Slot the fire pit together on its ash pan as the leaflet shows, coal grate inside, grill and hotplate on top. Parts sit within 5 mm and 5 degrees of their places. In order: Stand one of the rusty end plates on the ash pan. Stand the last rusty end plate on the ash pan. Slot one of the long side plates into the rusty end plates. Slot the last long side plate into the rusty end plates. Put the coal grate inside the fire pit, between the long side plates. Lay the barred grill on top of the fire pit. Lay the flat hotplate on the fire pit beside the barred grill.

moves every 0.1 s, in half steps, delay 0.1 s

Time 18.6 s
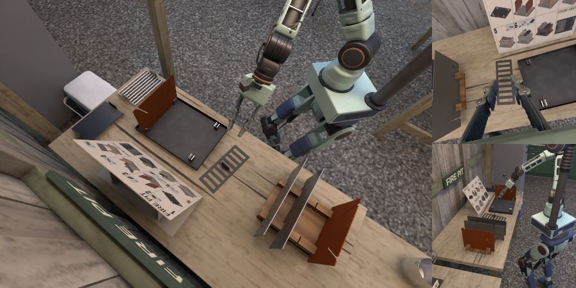C563 R528663342469584456418500557033e585561441

R579500444
R580500442500500497500
R579500441e542466429
R578500442e547470430
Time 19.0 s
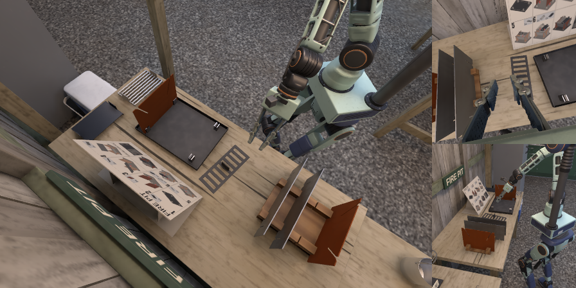C563 R546663330470585456418501557033e595549424

R580500442e548474432
R580500442e547480436
R580500442501500499500e541486444
R580500442e531492451
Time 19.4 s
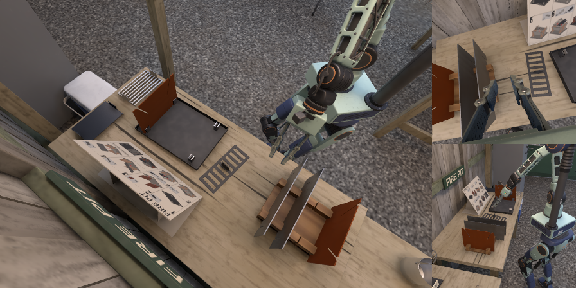C563 R564663317470585456418500557033e606543409

R579500441e519498457
R579502441e506502461
R580502442e494506462
R580500442e485510462
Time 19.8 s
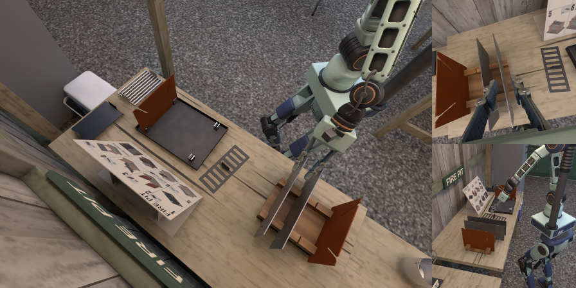C563 R581663305470585457418500557033e611542398

R579500441
R580500442500502500500
R580500442
R580500442500500497500
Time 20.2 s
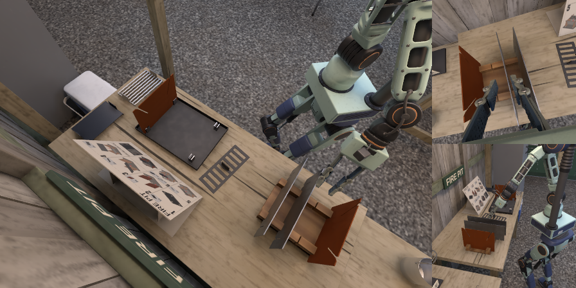C563 R599663292469585458419500558033e608545388

R578502442
R575504442
R569506445
R552510456
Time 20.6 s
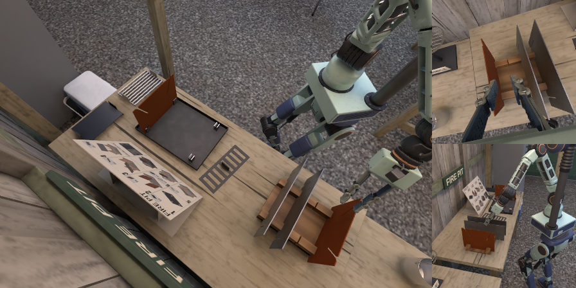C563 R616664279471586458419501558033e606551374

R536514465
R517514478
R505512487500500500500
R500506494
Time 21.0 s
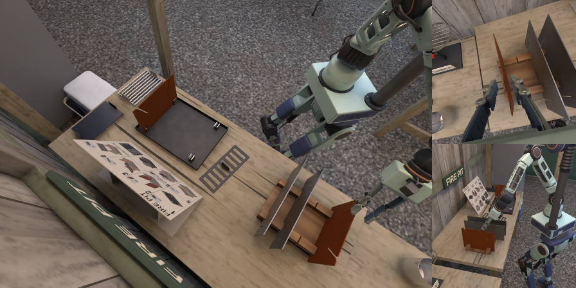C563 R623666273471586458419501559033e606556364

R500502497
hold
hold
R497508497
R495518491e488514487
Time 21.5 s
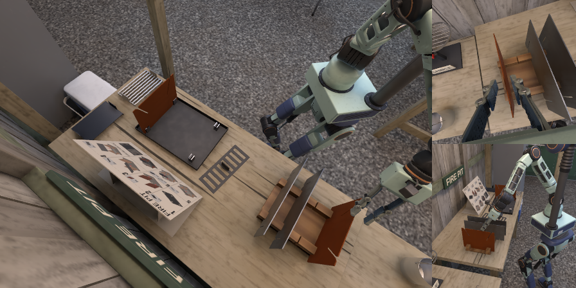C563 R623667272471586458419501559033e606557363

R490532484
R483542477
R482550476
R482552476
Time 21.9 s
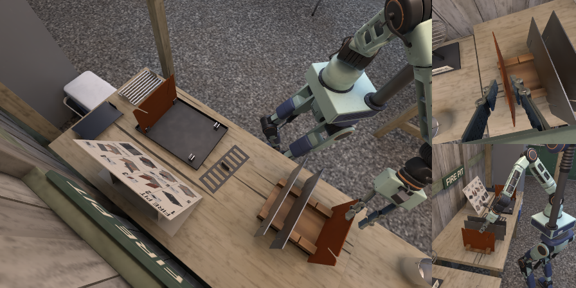C563 R620673269471586458419501559033e603561358

R483544477
R488532484
R493518490497498500500
R496510496
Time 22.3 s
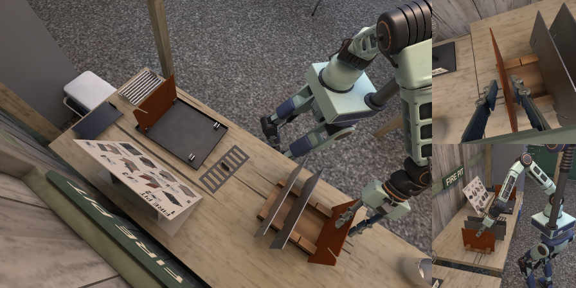C563 R617683264471586459419501559033e601568351

hold
hold
R500500500
R500500500500500500467
hold
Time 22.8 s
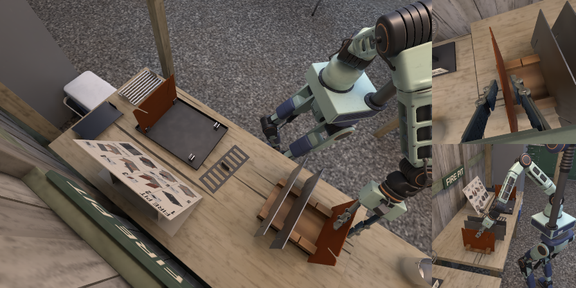C563 R616684264471586457419501558033e601569351

hold
hold
hold
hold
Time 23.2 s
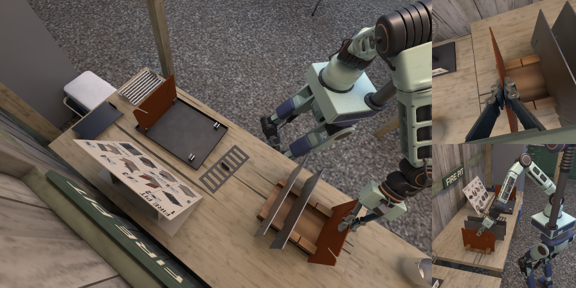C563 R616684264471586457419501558003e601569351

hold
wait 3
R500494500
R500488500
R500468500
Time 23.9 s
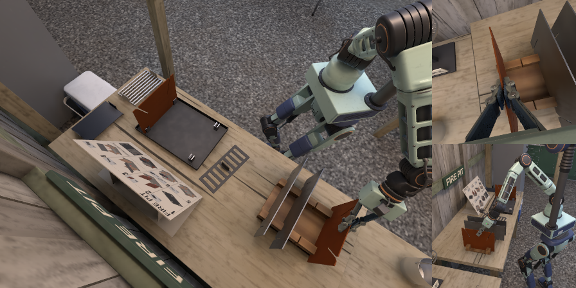C563 R616684264471586457419501558002e601568351

R499446499
R496426501e501468535
R494410508e501464544
R483404517e503456555
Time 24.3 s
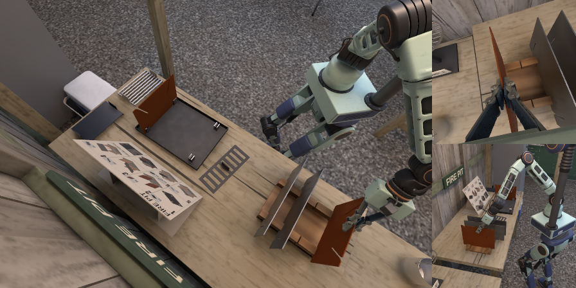C563 R616676264472586458419501558002e600565355

R471410525e506456564
R458420535e507456571
R450426543e508458578
R444432548e513460579
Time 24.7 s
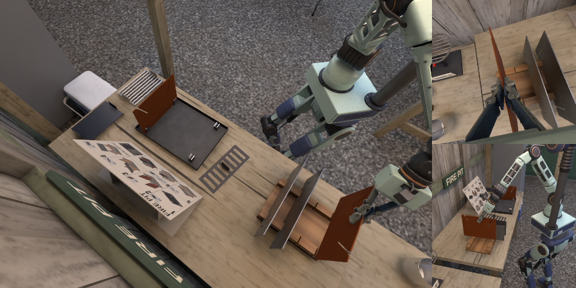C563 R610657269472586458418501558002e600555369

R438436551e517462581
R435446554e521468580
R431456558
R427468562499500501500
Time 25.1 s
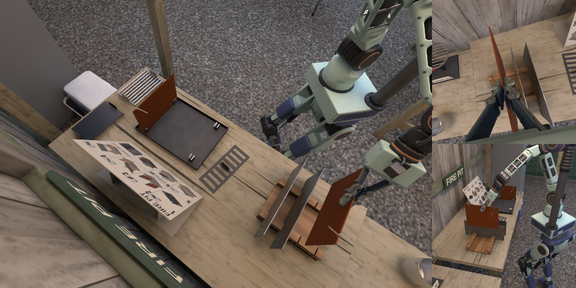C563 R597645279472586458418501557002e602548387

R424478565
R421488565e503492561
R421496568e487500559
R421502568e480506558
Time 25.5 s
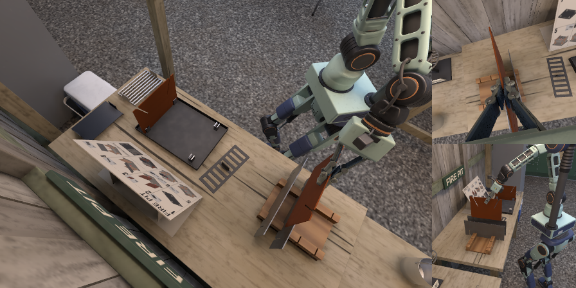C563 R580641293472586457418501557002e604544403

R424506565500500500500e475512557
R427508562e471516553
R428512564e469518555
R428512564499500501500e471522553
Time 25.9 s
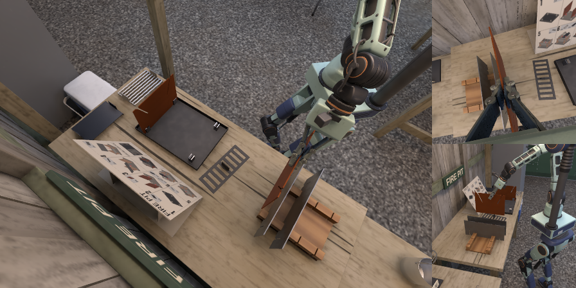C563 R563643307472586457418501557002e598547415

R428512564e469526552
R429512562e469530552
R429514562500500500500
R429514562
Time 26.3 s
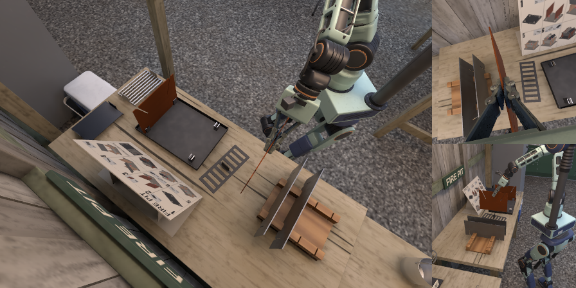C563 R547647320472586457417501556002e591552427

R427512562
R428512564499500501500
R431512561
R431512561e474544548
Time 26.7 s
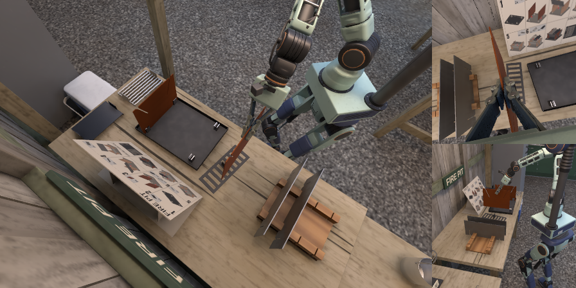C563 R530651334472586456417501556002e584560439

R429512559e474548545
R429512562499500501500
R429512562
R437516558
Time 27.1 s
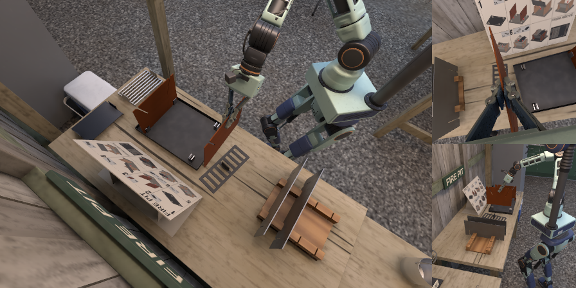C563 R514655347472586456417501555002e578571449

R444522548500500503500
R457528539
R471532528500500500500
R486534517e484530510
